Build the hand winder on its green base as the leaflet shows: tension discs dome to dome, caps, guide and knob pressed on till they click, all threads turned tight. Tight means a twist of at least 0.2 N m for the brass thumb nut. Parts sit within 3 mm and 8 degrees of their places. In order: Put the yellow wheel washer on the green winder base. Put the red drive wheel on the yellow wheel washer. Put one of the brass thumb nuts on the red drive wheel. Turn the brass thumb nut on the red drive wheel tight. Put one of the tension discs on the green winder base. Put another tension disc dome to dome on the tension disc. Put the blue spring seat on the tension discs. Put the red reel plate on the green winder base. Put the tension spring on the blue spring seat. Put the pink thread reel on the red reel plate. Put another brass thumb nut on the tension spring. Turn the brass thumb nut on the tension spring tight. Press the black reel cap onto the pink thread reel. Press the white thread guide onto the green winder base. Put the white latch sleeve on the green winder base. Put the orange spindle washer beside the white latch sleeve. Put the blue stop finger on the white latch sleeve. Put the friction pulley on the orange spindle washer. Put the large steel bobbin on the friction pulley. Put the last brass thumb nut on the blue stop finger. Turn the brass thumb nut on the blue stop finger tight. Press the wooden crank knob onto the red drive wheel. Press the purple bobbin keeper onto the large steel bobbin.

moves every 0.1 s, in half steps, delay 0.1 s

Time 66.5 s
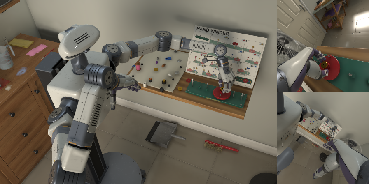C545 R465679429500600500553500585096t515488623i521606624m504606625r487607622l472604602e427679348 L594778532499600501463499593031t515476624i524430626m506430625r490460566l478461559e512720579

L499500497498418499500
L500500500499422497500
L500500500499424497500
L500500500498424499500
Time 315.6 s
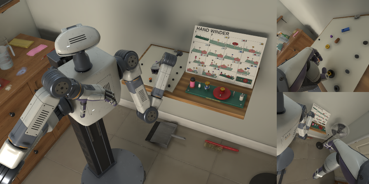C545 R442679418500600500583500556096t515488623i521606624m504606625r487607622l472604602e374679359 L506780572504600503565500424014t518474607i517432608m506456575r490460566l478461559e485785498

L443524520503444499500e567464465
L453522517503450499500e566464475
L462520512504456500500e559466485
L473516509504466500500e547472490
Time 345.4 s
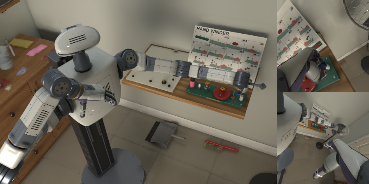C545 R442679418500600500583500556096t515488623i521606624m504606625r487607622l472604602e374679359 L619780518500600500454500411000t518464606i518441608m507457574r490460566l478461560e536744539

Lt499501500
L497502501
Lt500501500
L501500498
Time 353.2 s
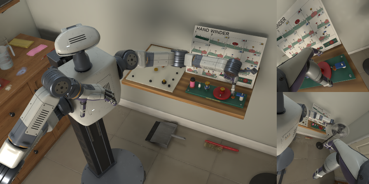C545 R442679418500600500583500556096t515488623i521606624m504606625r487607622l472604602e374679359 L605769527503600492472493404096t515512623i524394624m506394625r490460566l478461560e533736557

Le507456517
Le504462513
L499500502e506462510
L496500503498498499500t500492502i500504501m500505500e502464514
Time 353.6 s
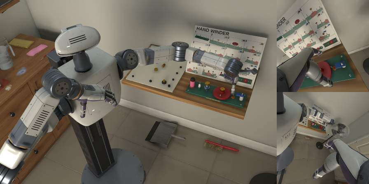C545 R442679418500600500583500556096t515488623i521606624m504606625r487607622l472604602e374679359 L606769527502600492472493404096t515512623i524394624m506394625r490460566l478461560e534727560

L467498526492488498500t500482502i500512501m500512500e481442551
L432492551485476495500i500513501m500512500
L407486569481472493500t500488500i500511500m500512500
L398482569479472492500t500490499i500510499m500512500e429314578
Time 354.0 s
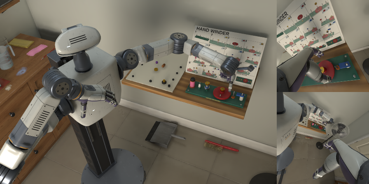C545 R442679417500600500583500556096t515488623i521606624m504606625r487607622l472604602e374679359 L600769531505599488480489403077t515497625i524406626m506404625r490460566l478461560e531715569

L397482567482474495500t500488500i500511500m500512500e425322552
L395482566484474496500t500487500i500511500m500512500
L396482564487478498500t500489500i500512500m500512500
L396480564491480500500t500491500i500512500m500512500
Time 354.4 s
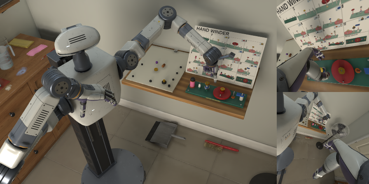C545 R442679418500600500583500556096t515488623i521606624m504606625r487607622l472604602e374679359 L580766544513597478496478402050t515484625i524419626m506418625r490460566l478461560e517682581

L395476561496482504500t500492500i500511500m500512500
L395474557499482506500t500498500i500502500m500501500
L397472549504480513500t500499500i500503500m500503500
L400470543509478518500t500498499
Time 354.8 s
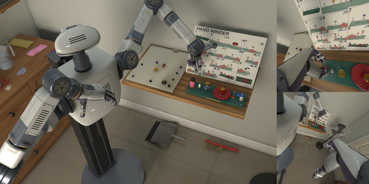C545 R442679418500600500583500556096t515488623i521606624m504606625r487607622l472604602e374679359 L560762556515596476510475404028t515474625i524431626m506431625r490460566l478461560e500664585

L409472534512474522500t500493498i500505499m500505499r500500498l501500498
L419474526514472525500t500499500i500501500m500501500r500500501l501500500
L436480517513470527500t500496499i500502499m500502499r500500499l500500499
L447486511513468527500t500502501i500499500m501500500r500500501l500500501
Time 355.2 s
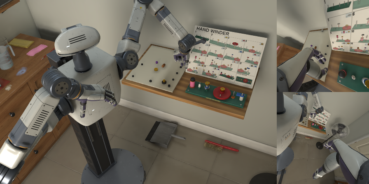C545 R442679418500600500583500556096t515488623i521606624m504606625r487607622l472604602e374679359 L541756564507599485529483406022t515471623i524434625m506434625r490460565l479461559e490656583

L455494504512466524500t500497499i500502499m500503499r500500499l500500499
L461500503511464523500t501494499i499503500m500504499r500500497l501500497
L464506500508462520500t500502501i500500501m500499501r500500501l500500501e530500486
L466512501504462518500e529502488
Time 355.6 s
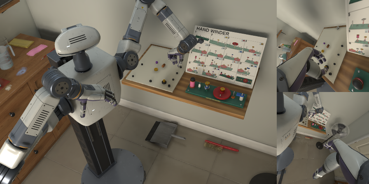C545 R442679418500600500583500556096t515488623i521606624m504606625r487607622l472604602e374679359 L530754566492599493554499416016t516467623i523436625m506437624r490460564l479461557e495654580

L465522498504462513500r500500502l500500502e526508493
L466530496505460512500i500499500e525512495
L468542493505464503500e536494469
L471550492506470496500e557464428
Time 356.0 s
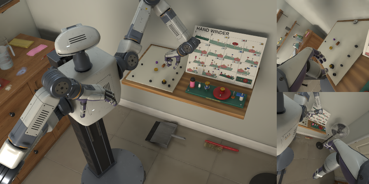C545 R442679418500600500583500556096t515488623i521606624m504606625r487607622l472604602e374679359 L524758565485599493572506431023t515472625i524434626m506433625r490460566l479461559e499655579

L471554492506476492500e575452392
L470560494508482488500e586464373
L466566496509486482500e593484361
L464560504509488482500e582506378
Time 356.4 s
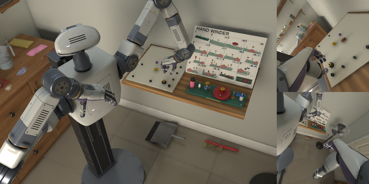C545 R442679418500600500583500556096t515488623i521606624m504606625r487607622l472604602e374679359 L518769564490599496584506445024t515473625i523434625m506433626r490460566l479461559e512649561

L466546510506488488500e558518420
L475528510504490493500e533518461
L486512506e513510487
Le503502499
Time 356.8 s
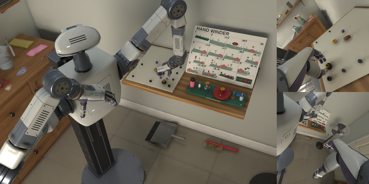C545 R442679418500600500583500556096t515488623i521606624m504606625r487607622l472604602e374679359 L512779565500600500588500453024t515473625i523434625m506433626r490460566l479461559e525651543

hold
hold
hold
hold
L502510501497498501500
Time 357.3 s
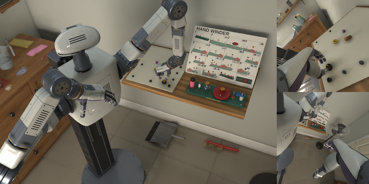C545 R442679418500600500583500556096t515488623i521606624m504606625r487607622l472604602e374679359 L511779566500600501588500453024t515473625i523434625m506433626r490460566l479461559e525651542

L503520499e514518498
L501524498
L500522500
L500514500
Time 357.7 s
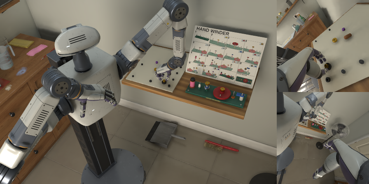C545 R442679418500600500583500556096t515488623i521606624m504606625r487607622l472604602e374679359 L512782566500600499589500454024t515473625i523434625m506433626r490460566l479461559e527654542

L500510500
L500504500
hold
hold
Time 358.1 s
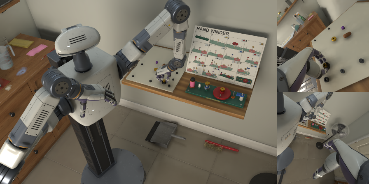C545 R442679418500600500583500556096t515488623i521606624m504606625r487607622l472604602e374679359 L512785566500600499589500454024t515473625i523434625m506433626r490460566l479461559e529656543

Lt500494500i500505500m500505500
hold
Lt500494500i500506500m500506500
Lt500494500i500506500m500506500
Lt500495500i500506500m500506500
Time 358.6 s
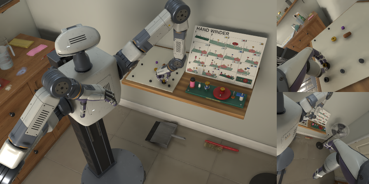C545 R442679418500600500583500556096t515488623i521606624m504606625r487607622l472604602e374679359 L512784566500600499589500454014t515467625i524439626m506438626r490460566l479461559e529656543

Lt500499500i500501500m500506500
Lt500496499i500503499m500502499
Lt501490497i499505498m500503498r500500499l500500499
Lt501486496i499506498m500504497r500500497l501500497
